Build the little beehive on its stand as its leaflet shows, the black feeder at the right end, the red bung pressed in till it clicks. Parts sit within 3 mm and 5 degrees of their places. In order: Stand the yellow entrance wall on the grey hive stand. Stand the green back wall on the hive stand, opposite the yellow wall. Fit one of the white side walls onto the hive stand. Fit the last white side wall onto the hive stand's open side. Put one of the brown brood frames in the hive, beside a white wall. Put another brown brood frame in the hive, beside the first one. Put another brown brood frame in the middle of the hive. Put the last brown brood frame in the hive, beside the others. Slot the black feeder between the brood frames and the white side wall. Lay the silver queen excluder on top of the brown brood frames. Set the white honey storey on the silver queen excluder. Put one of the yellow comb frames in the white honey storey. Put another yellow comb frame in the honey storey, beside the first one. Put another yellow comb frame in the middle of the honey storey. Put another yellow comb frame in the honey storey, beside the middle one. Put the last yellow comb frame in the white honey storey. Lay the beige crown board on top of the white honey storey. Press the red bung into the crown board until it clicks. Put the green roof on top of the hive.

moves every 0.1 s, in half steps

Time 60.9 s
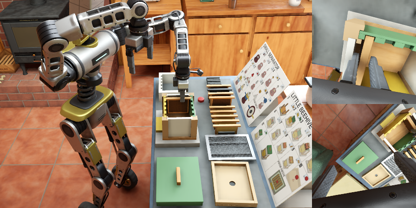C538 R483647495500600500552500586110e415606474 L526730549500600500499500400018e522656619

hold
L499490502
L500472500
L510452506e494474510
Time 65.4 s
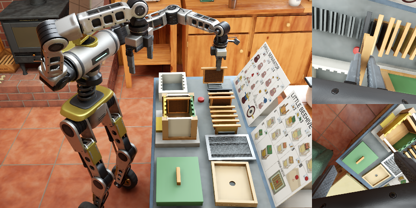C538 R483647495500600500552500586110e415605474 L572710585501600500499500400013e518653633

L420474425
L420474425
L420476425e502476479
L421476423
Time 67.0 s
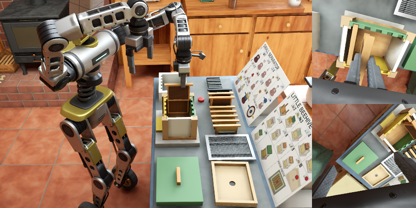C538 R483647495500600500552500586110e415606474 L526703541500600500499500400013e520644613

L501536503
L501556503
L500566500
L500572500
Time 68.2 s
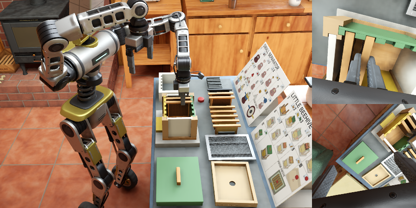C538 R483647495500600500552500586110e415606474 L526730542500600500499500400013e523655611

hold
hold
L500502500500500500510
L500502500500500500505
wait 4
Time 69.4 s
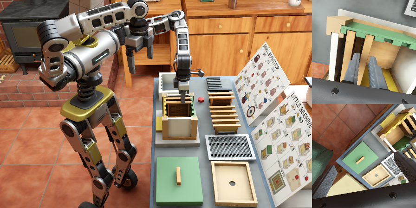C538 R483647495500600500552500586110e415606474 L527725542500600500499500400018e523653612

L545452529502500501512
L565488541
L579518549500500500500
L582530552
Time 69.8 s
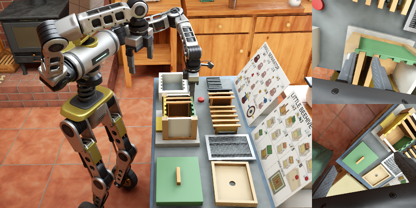C538 R483647495500600500552500586110e415606474 L540720550500600500499500400030e522653619

L582532552
L581532552
L581532552
L581532552
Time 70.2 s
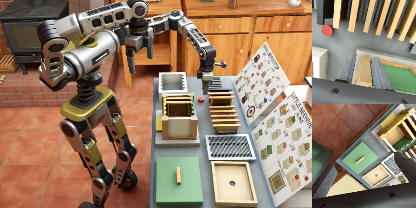C538 R483647495500600500552500586110e415606474 L557727561499600500499500400030e522658622

L581532550
L581532550
L578530548
L572528546
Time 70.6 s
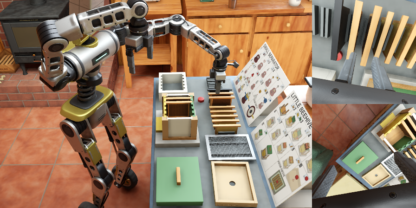C538 R483647495500600500552500586110e415606474 L572733571499600500499500400030e523663620

L561522537
L542516525
L523508512
L511504504
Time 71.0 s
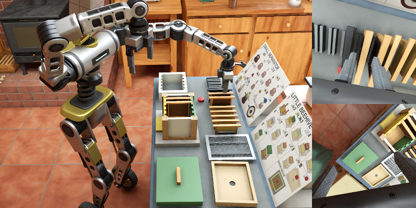C538 R483647495500600500552500586110e415606474 L584738578499600500499500400030e524668615

hold
L500500500
hold
L500508500
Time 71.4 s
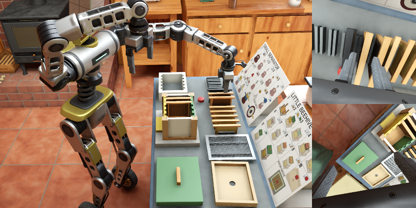C538 R483647495500600500552500586110e415606474 L584738579500600500498500400030e524668614

L500526500
L500536500
L500532500
L500518500
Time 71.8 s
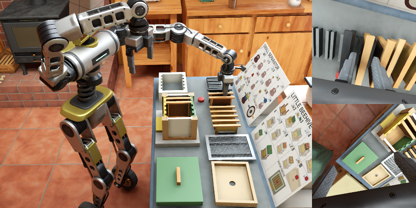C538 R483647495500600500552500586110e415606474 L584744579500600500499500400030e524671613

L501506498
hold
hold
L500500500500500500470
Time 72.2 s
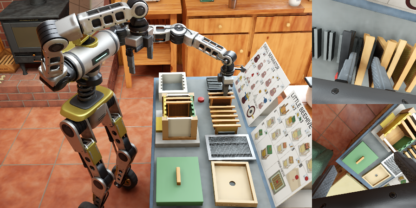C538 R483647495500600500552500586110e415606474 L585745578500600500499500400030e524671613

hold
hold
hold
L500490500
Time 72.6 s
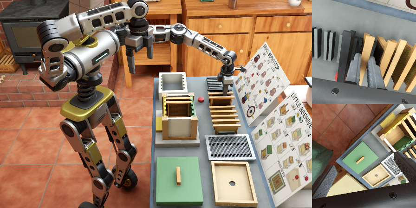C538 R483647495500600500552500586110e415606474 L585745578500600500499500400013e524671613

L500474500
L500448500e500466511
L498422499
L491406494
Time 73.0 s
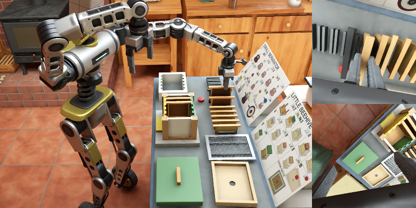C538 R483647495500600500552500586110e415605474 L584732578500600500499500400013e524665615

L483402489
L473404481
L464408472
L453418462
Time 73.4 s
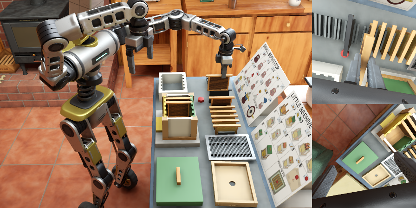C538 R483647495500600500552500586110e415605474 L579714574500600500498500400013e522655619

L441432455
L431448446
L424462442e492470499
L419476438
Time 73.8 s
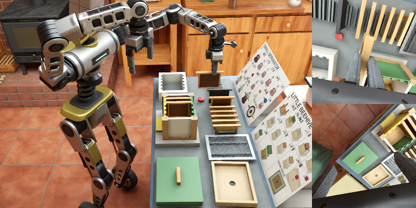C538 R483647495500600500552500586110e415606474 L563701562501600500499500400013e520648620

L418486437
L418492437
L418494437
L418496437
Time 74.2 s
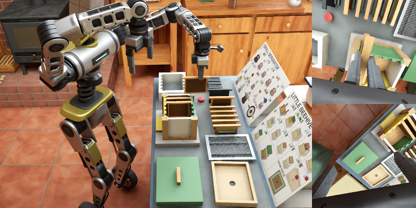C538 R483647495500600500552500586110e415606475 L545699548500600500499500400013e520645617

L418496435
L421500438
L426504442e498484456
L444512458e499490465
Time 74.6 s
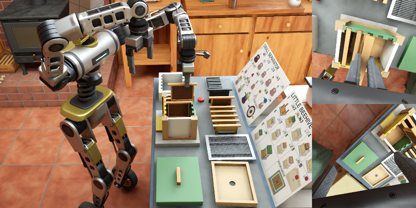C538 R483647495500600500552500586110e415606475 L530699536500600500499500400013e520642608

L470522477499500502500e501502481
L490524492
L498514499
hold
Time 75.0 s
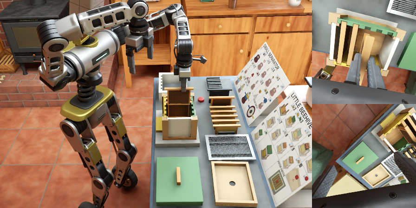C538 R483647495500600500552500586110e415606474 L526703534499600500499500400013e520643605

hold
hold
L500516500
L500534500
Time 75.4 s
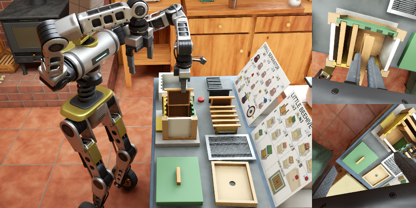C538 R483647495500600500552500586110e415606474 L526706534499600500499500400013e520643605

L502554501
L502566501
L500572500
L498568499
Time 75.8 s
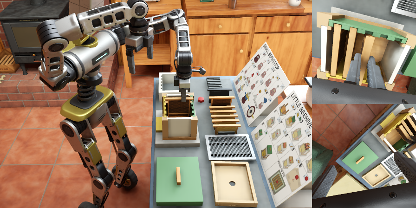C538 R483647495500600500552500586110e415606474 L526720534499600500499500400013e522649604

L500552500
L500536500
L500524500
L500518500
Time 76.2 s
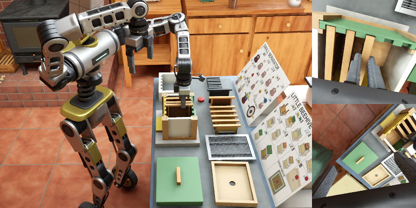C538 R483647495500600500552500586110e415606474 L526727533499600500499500400013e523653603

L500514500
L500512500
L500508500
hold
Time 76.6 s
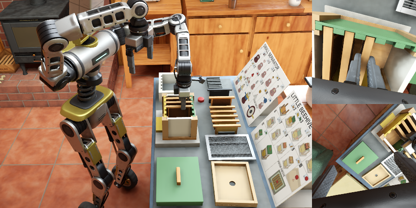C538 R483647495500600500552500586110e415606474 L526730534500600500499500400013e523655603

hold
L500500500500500500510
L500500500500500500505
L500496500
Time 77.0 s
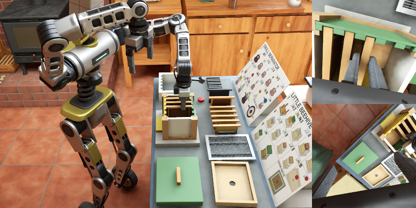C538 R483647495500600500552500586110e415606474 L526730534500600500499500400018e523655603

L500478500
L505458504
L524446516
L548448530500500500512e494476530
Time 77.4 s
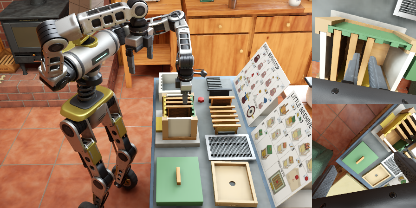C538 R483647495500600500552500586110e415606474 L529720536500600500499500400018e523651605

L571480544
L586516554
L594536557
L592536556
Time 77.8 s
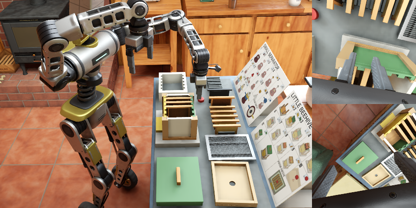C538 R483647495500600500552500586110e415606474 L548723547499600500499500400030e523653612

L590536555
L592536556
L594536557
L592536556
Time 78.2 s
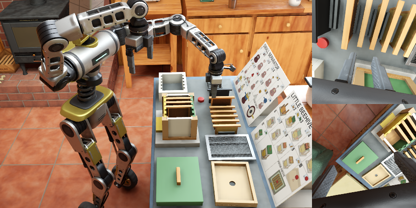C538 R483647495500600500552500586110e415606475 L565730558499600500499500400030e523660614

L586534554
L579532549
L561524535
L540516523
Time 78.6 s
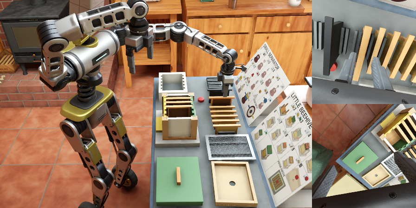C538 R483647495500600500552500586110e415606475 L582737568499600500499500400030e524667608

L520508510
hold
hold
hold
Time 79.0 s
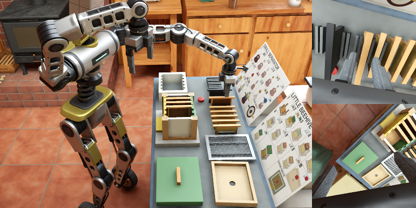C538 R483647495500600500552500586110e415606475 L584738570500600500499500400030e524668607

L501516498
L501534498
L501536498
L500526500
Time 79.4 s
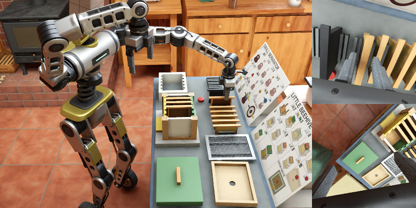C538 R483647495500600500552500586110e415606475 L584744569500600500499500400030e524671605

L500512500
L500504500
hold
L498500499500500500470
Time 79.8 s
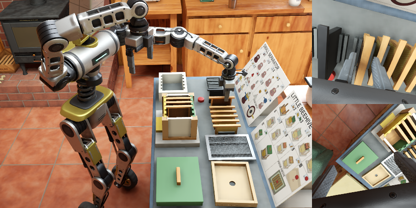C538 R483647495500600500552500586110e415606475 L584745569500600500499500400030e524672605

hold
hold
L502500501
L502498501
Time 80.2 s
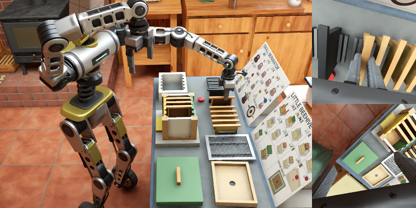C538 R483647495500600500552500586110e415606475 L584745569500600500499500400013e524672605

L500482500
L498460499
L498434499
L495414496
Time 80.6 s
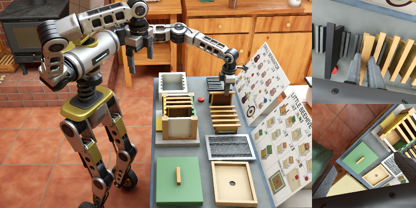C538 R483647495500600500552500586110e415606475 L584737569500600500499500400013e524668607

L490404492e496444516
L480402485
L468406478
L458412470
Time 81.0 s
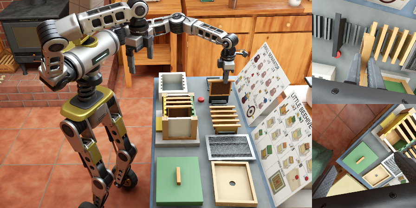C538 R483647495500600500552500586110e415606474 L579714566500600500499500400013e523656611

L445424459
L436438451
L427456445
L422468441
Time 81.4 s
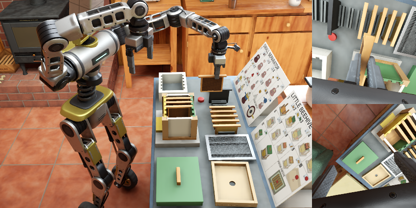C538 R483647495500600500552500586110e415606474 L565702555500600500499500400013e522648613

L419480439
L418488437e494478483
L418494437
L418496437
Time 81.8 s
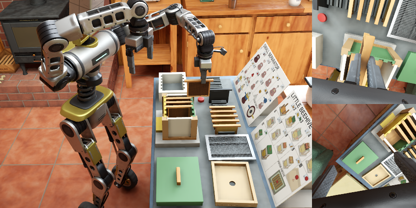C538 R483647495500600500552500586110e415606474 L547700541500600500499500400013e521644609

L418496437
L419496439
L422500443
L432508449
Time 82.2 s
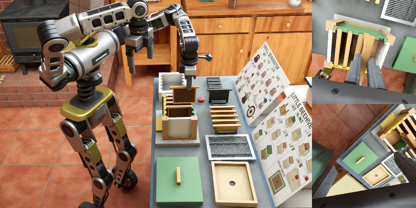C538 R483647495500600500552500586110e415606475 L530699529500600500499500400013e520641601

L457518468
L482526486
L497520497
hold
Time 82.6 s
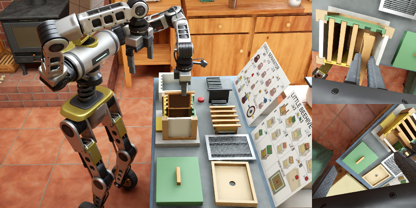C538 R483647495500600500552500586110e415606475 L526703525500600500499500400013e520643597

hold
hold
L500516500
L499534502
L499554502
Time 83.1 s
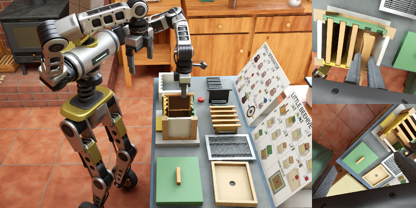C538 R483647495500600500552500586110e415606475 L526706525500600500499500400013e520644597

L502566501e507522494
L500572500
L500568500
L500554500
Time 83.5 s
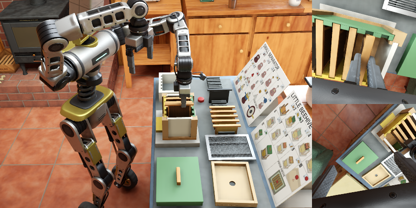C538 R483647495500600500552500586110e415605474 L526722526500600500499500400013e522650596

L500536500
L500522500
L500516500
L500516500
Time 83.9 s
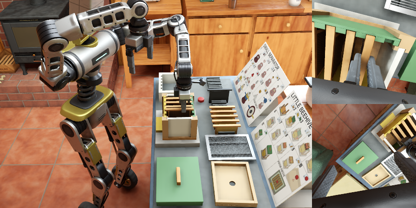C538 R483647495500600500552500586110e415605474 L526727526500600500499500400013e522653595

L500514500
L500508500
hold
hold
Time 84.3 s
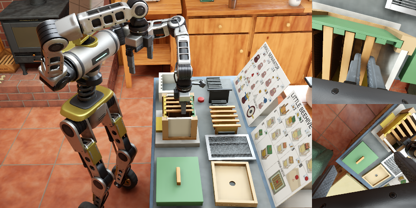C538 R483647495500600500552500586110e415605474 L526730526500600500499500400013e522654595

L500500500500500500510
L500500500500500500505
hold
hold
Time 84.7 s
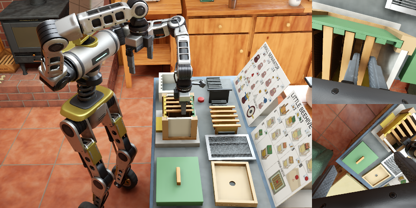C538 R483647495500600500552500586110e415605474 L526730526500600500499500400018e522654595

L500490500
L500472500
L508452507
L523438524
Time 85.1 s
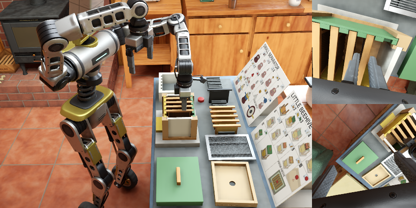C538 R483647495500600500552500586110e415605474 L526724526500600500499500400018e522651596

L540452544500500500512
L557488562
L568516572
L571526576
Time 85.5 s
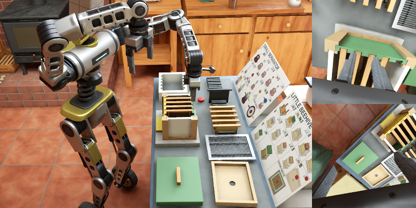C538 R483647495500600500552500586110e415606474 L540720540500600500499500400030e523651608

L572528574e500514549
L570528573
L570528573
L569528575
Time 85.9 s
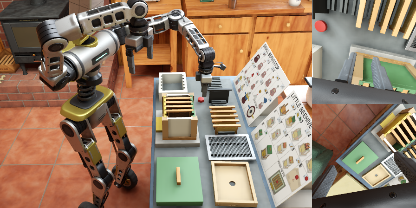C538 R483647495500600500552500586110e415605474 L555726556499600500499500400030e522655618

L571526576
L572526574
L570528573
L570528573
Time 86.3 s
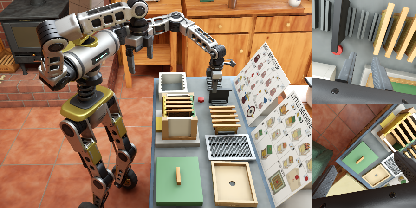C538 R483647495500600500552500586110e415605474 L570732572499600500498500400030e522660623

L568526572
L564524567
L551520555
L536514538
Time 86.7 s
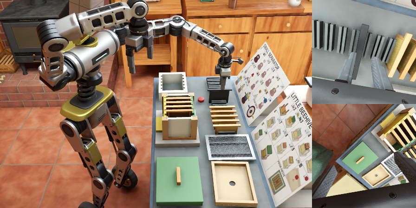C538 R483647495500600500552500586110e415605474 L582737586499600500499500400030e522665622

L522508522
L510504508
hold
hold
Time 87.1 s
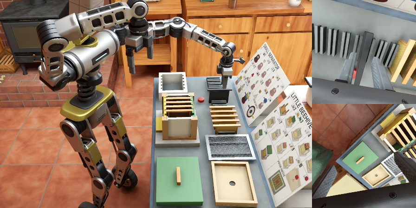C538 R483647495500600500552500586110e415605474 L584738588500600500499500400030e523666621

L500518500
L500534500
L501536498
L501524498
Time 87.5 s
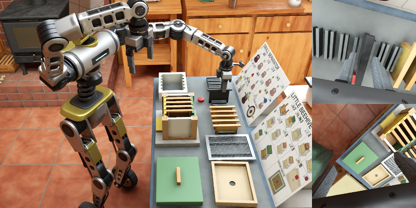C538 R483647495500600500552500586110e415605474 L584744587500600500499500400030e523669620

L500512500
L500504500
hold
L500500500500500500470
hold
